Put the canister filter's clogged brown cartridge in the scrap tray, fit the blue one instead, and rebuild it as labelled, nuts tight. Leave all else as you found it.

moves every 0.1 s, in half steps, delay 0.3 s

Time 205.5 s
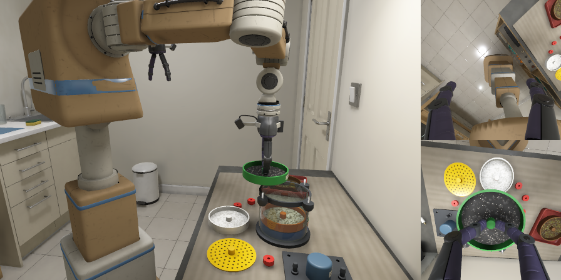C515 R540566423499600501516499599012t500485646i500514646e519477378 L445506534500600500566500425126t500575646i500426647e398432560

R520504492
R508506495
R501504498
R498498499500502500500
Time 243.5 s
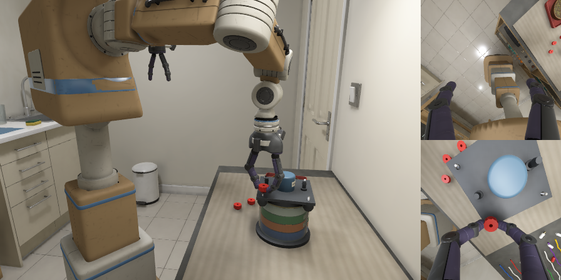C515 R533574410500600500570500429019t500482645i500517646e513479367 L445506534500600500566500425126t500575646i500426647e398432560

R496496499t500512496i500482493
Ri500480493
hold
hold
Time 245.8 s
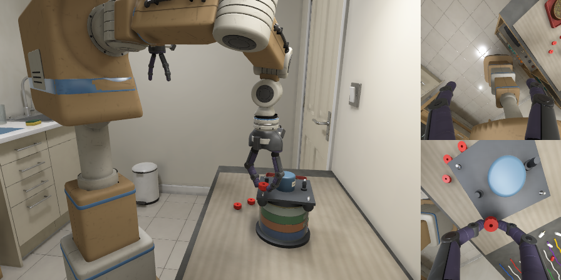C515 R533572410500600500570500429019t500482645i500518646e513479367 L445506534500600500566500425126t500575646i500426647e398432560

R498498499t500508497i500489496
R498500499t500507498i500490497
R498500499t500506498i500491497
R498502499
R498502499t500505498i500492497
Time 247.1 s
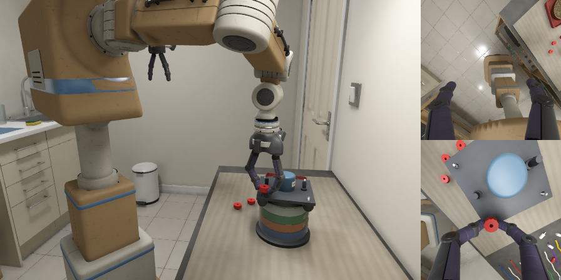C515 R533574409500600500570500429019t500483645i500518646e513480367 L445506534500600500566500425126t500575646i500426647e398432560

hold
hold
hold
R496490500t500510496i500485494
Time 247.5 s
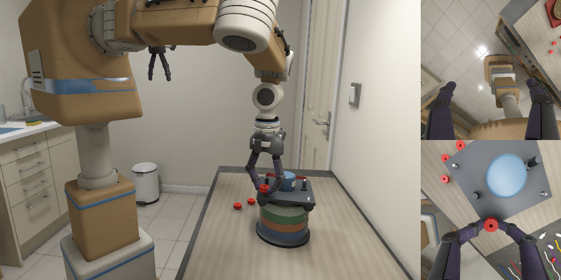C515 R533574409500600500570500429018t500482646i500517646e513479367 L445506534500600500566500425126t500575646i500426647e398432560

R496484500i500486495
R496486500t500509497
hold
hold
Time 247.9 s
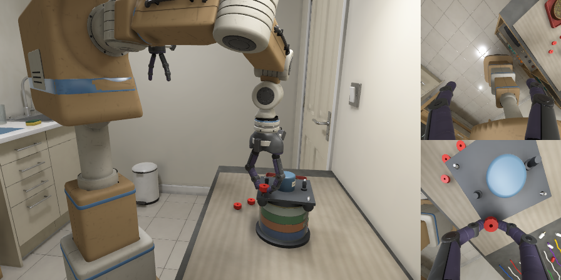C515 R533573409500600500570500429019t500482645i500517646e513479367 L445506534500600500566500425126t500575646i500426647e398432560

hold
Rt500508497i500487496
Ri500488496
hold
Ri500489496
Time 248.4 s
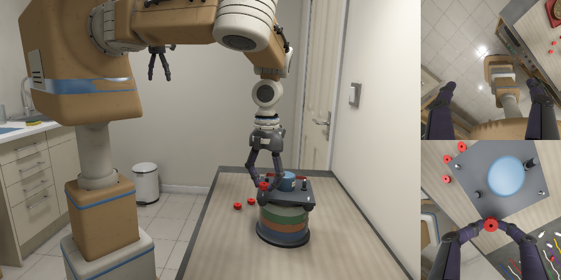C515 R533572409500600500570500429019t500482646i500517646e513479367 L445506534500600500566500425126t500575646i500426647e398432560

Rt500507498
Ri500490497
hold
Rt500507498
Rt500506498i500491497
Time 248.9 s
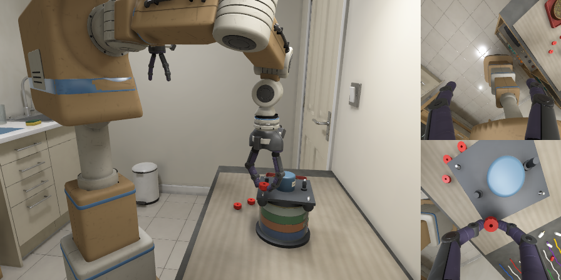C515 R533572409500600500570500429019t500482646i500518646e513479367 L445506534500600500566500425126t500575646i500426647e398432560

Rt500505498i500493498
Rt500504498i500494498
Rt500503499i500495499
R496498500
R493500502t500506498i500491497
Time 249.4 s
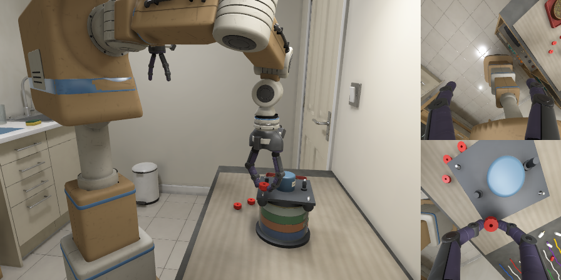C515 R533572409500600500570500429020t500482646i500518647e513479367 L445506534500600500566500425126t500575646i500426647e398432560

R493502502
R495502502i500492497
R497502501t500505499i500493498
R498502499
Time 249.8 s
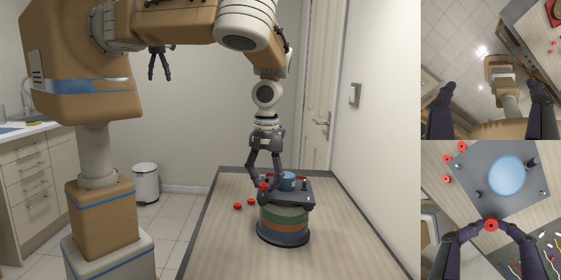C515 R533572410500600500570500429020t500482646i500518647e513479367 L445506534500600500566500425126t500575646i500426647e398432560

R496502499
R496502500t500504498i500494498
R497502501t500503499i500495499
R497502501i500496499
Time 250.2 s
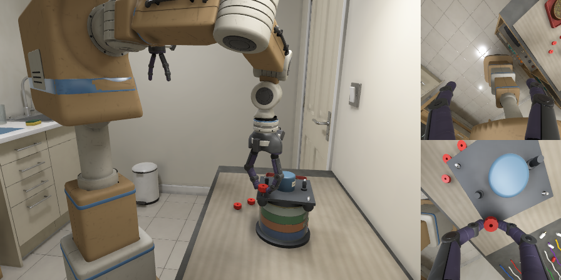C515 R533574410500600500570500429020t500482646i500518647e513480367 L445506534500600500566500425126t500575646i500426647e398432560

hold
Rt500502499i500496499
Ri500497499
hold
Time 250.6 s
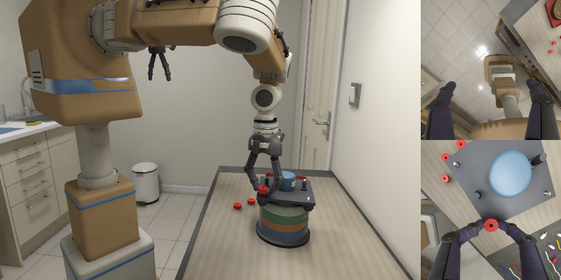C515 R532575410500600500570500429020t500482646i500518647e513480368 L445506534500600500566500425126t500575646i500426647e398432560

hold
Rt500504499i500494498
Rt500505498i500492497
R499496502i500491497
hold
Rt500506498i500490497
Rt500508498i500488496
hold
R497496501500526500500t500512496i500482493
R497496501500570500500t500513495i500480492
R497496501500600500500
R497496501500612500500
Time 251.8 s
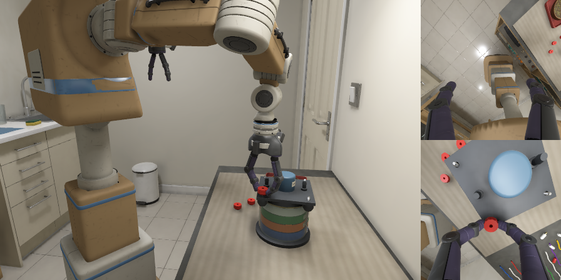C515 R533575410500600500565500424019t500483646i500518647e513480368 L445506534500600500566500425126t500575646i500426647e398432560

R497496501500612500500
R497496501500614500500i500479492
R497496503500614500500
R497496503500614500500
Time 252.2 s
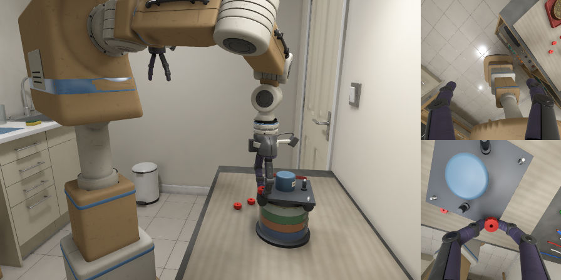C515 R533575410500600500493500400018t500483646i500518647e513480368 L445506534500600500566500425126t500575646i500426647e398432560

R497496503500614500500
R497496503500614500500
R497496503500612500500e506496507
R497496503499614502500
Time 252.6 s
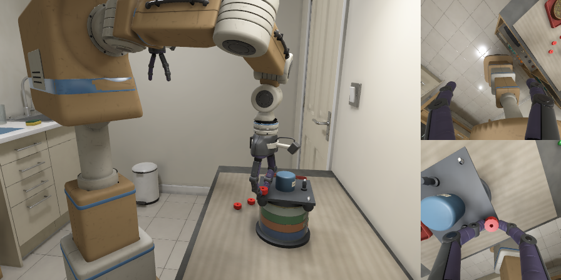C515 R533575410500600500420500440018t500483646i500518647e513481367 L445506534500600500566500425126t500575646i500426647e398432560

R497496503500614500500
R497496503500614500500
R497496503500614500500
R497496503500614500500
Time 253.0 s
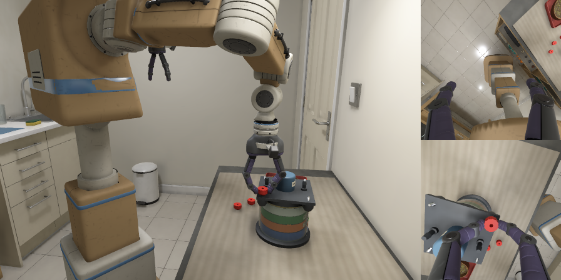C515 R533575410500600500402500519018t500483646i500518647e513481368 L445506534500600500566500425126t500575646i500426647e398432560

R497498503500614500500
R499498504502610501500
R499496502502614501500
R497496501500614500500
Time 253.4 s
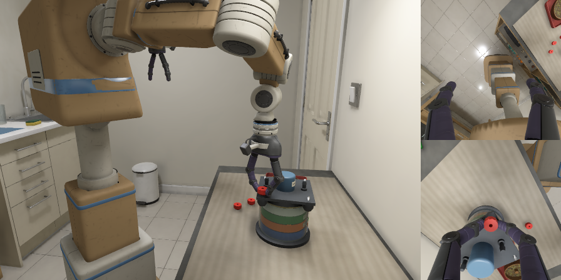C515 R533575410500600500448500586018t500482646i500517647e513481367 L445506534500600500566500425126t500575646i500426647e398432560

R497498501500616500500
R497498501500614500500e506496507
R497496501500612500500i500482492
R497496501500614500500
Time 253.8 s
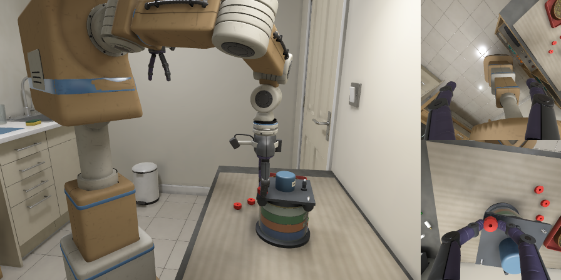C515 R533575410500600500530500595018t500482646i500516647e513482367 L445506534500600500566500425126t500575646i500426647e398432560

R497498501502612501500
R497498501502612501500
R497496501500590500500
R497496501500542500500
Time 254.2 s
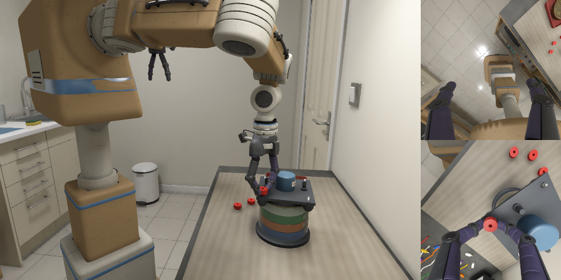C515 R533575410500600500591500542018t500482646i500516646e513481367 L445506534500600500566500425126t500575646i500426647e398432560

R497498503500512500500
hold
hold
R497496501500500500500
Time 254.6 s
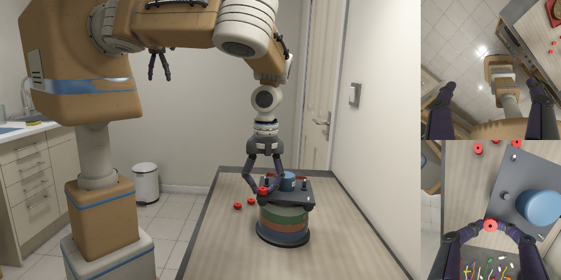C515 R533575410500600500600500502018t500482646i500516646e513482367 L445506534500600500566500425126t500575646i500426647e398432560

hold
hold
hold
R497496501500500500500
hold
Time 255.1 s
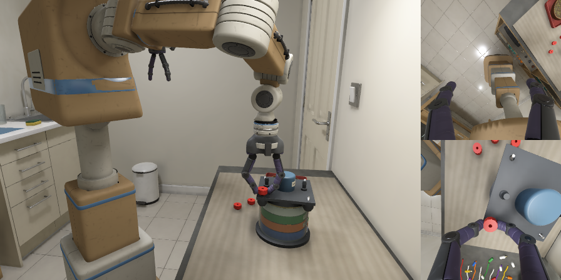C515 R533575410500600500600500501018t500482646i500516646e513482367 L445506534500600500566500425126t500575646i500426647e398432560

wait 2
R497496501501496498500t500510496i500487495
R497498503501494498500t500503499i500496499
R497498503500486500500t500499500i500501500
R497496501500470500500t500497500i500503500
R497496501500434500500t500495500i500505500
R496496500501402498500
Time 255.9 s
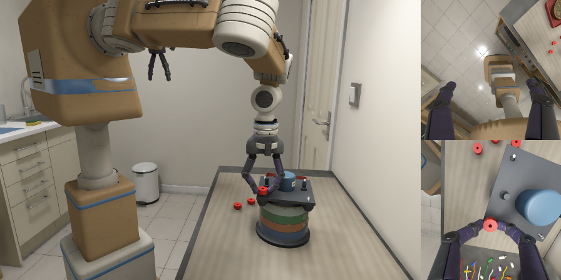C515 R533575410500600500600500503020t500481646i500517647e513482368 L445506534500600500566500425126t500575646i500426647e398432560

R496496499501388498500
R496496499500386500500t500501500i500502500
R496496499500384500500t500501500
R496496500500386500500
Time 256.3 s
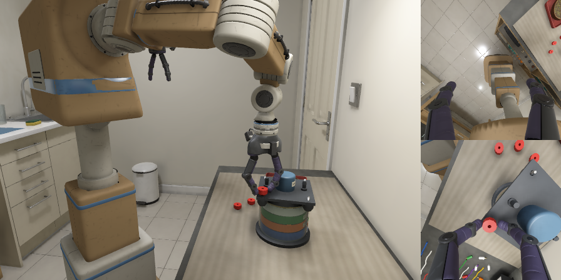C515 R533575410501600500583499555029t500476646i500521647e513482367 L445506534500600500566500425126t500575646i500426647e398432560

R496496500500386500500
R497498501501386498500
R498498499501382498500
R496496499501382498500e506494507
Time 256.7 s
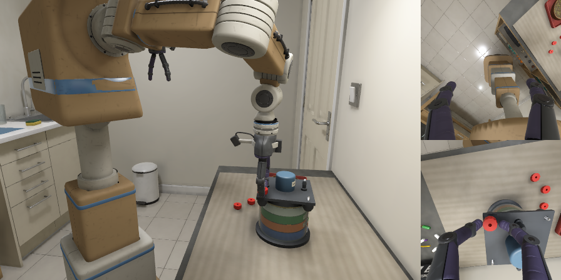C515 R533575410500600500514500599030t500477646i500523647e513482367 L445506534500600500566500425126t500575646i500426647e398432560

R496496500500384500500
R497496501501384498500
R498496499501386498500
R498496499501386498500
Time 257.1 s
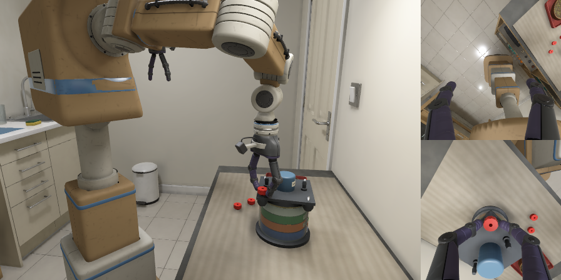C515 R533575410500600501433499574030t500477646i500523647e513481367 L445506534500600500566500425126t500575646i500426647e398432560

R496498500498382499500
R496498500498384499500
R498496499501386498500
R498496499503384499500
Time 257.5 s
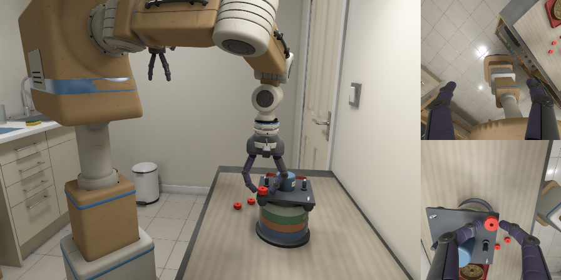C515 R533575410500600500400500498030t500477646i500523647e513481368 L445506534500600500566500425126t500575646i500426647e398432560

R496496500500386500500
R496496500500386500500
R497496501501386498500
R498496499501384498500e505492504
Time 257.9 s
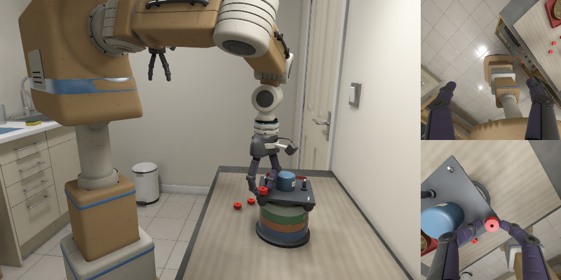C515 R533575410499600500436500423030t500477646i500523647e513481368 L445506534500600500566500425126t500575646i500426647e398432560

R496496499501382498500
R497496501501388498500t500505500i500494500
R496498499500408500500
R496498499500432500500t500505500i500494500
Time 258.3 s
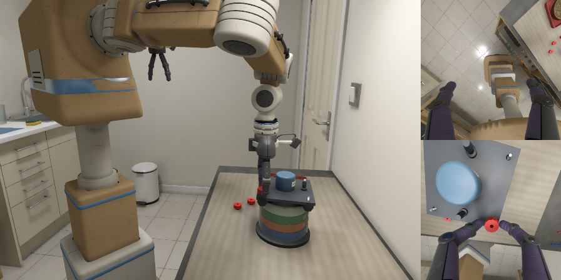C515 R533575410500600500517500401030t500477646i500523647e513480368 L445506534500600500566500425126t500575646i500426647e398432560

R497496501500462500500t500501500i500497500
R497496501500490500500t500505498i500492497
R497496501500510500500t500510496i500485494
R497496501500528500500t500514494i500480491
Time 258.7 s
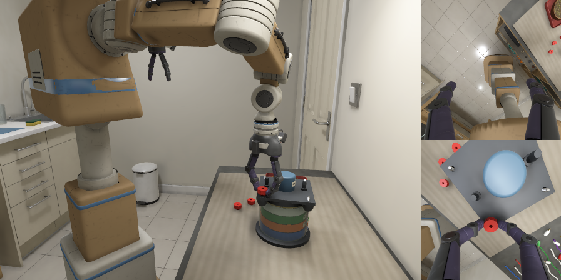C515 R533575410500600500570500429021t500481646i500519647e513480368 L445506534500600500566500425126t500575646i500426647e398432560

R497496501500562500500t500513495
R496496500500594500500t500513495
R496496500500610500500
R497496501500612500500i500480492
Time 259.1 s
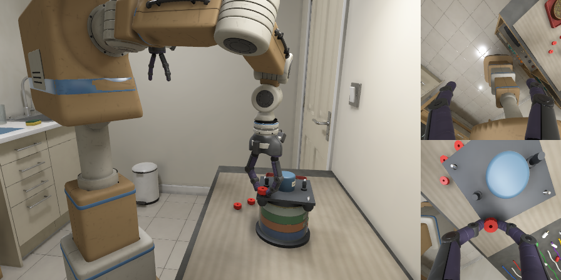C515 R533575410500600500561500421018t500482646i500517646e513480368 L445506534500600500566500425126t500575646i500426647e398432560

R497496501500612500500
R496496500500612500500
R497496503500612500500
R497496503500612500500
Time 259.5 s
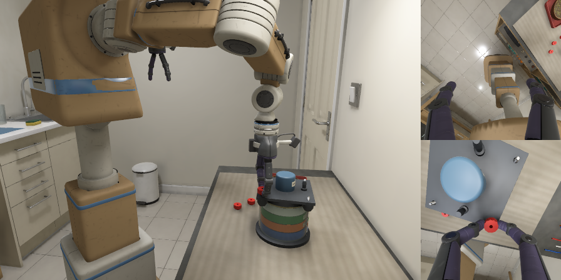C515 R533575410500600500485500401018t500483645i500517646e513481367 L445506534500600500566500425126t500575646i500426647e398432560

R497496503500612500500
R497496503500610500500e506496507
R497496503500610500500
R499496504500612500500
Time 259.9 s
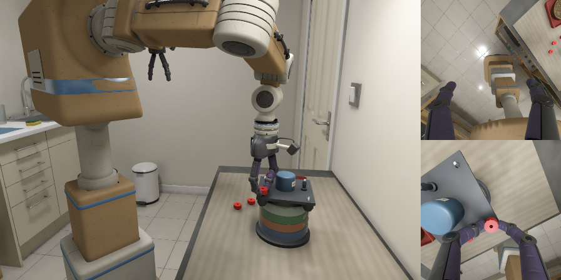C515 R533575410500600500417500445018t500483645i500518647e513481367 L445506534500600500566500425126t500575646i500426647e398432560

R499496504500612500500
R499496504500612500500
R499496504500612500500
R499496504500612500500
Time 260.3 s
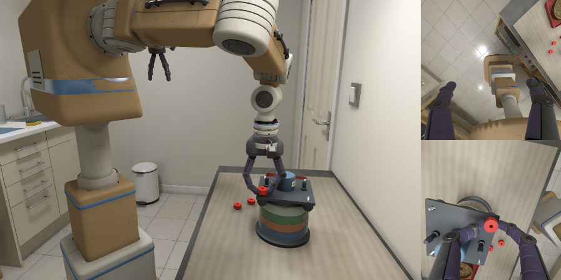C515 R533575410500600500403500524018t500483645i500518647e513481367 L445506534500600500566500425126t500575646i500426647e398432560

R499496502500610500500
R501496503500614500500
R501496503500614500500
R501496503501612498500
